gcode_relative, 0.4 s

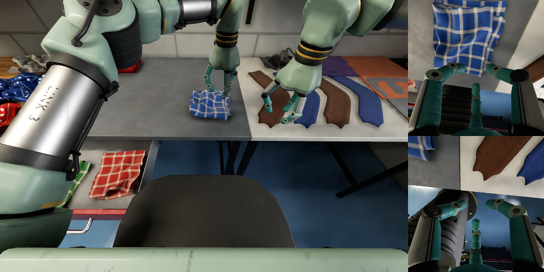R 429 -222 899, 0 0 -100, -41 -91 0, 43, tips 0 -30 146, 26 15 147, -26 15 147. L 565 -61 879, 0 0 -100, 66 -76 0, 44, tips 0 30 147, 26 -15 147, -26 -15 146. Base. Head 0 52. Camera 101 -1 1202, 62 0 -79, 0 -100 0

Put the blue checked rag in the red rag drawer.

T1 G91 G1 X0.4 Y-0.5 Z-0.3 A0.0 B0.0 C0.0 S42.7
T2 G91 G1 X0.7 Y-0.9 Z-0.2 A0.0 B0.0 C0.0 S44.1
M100 (base) 67.8 -6.9 0.1
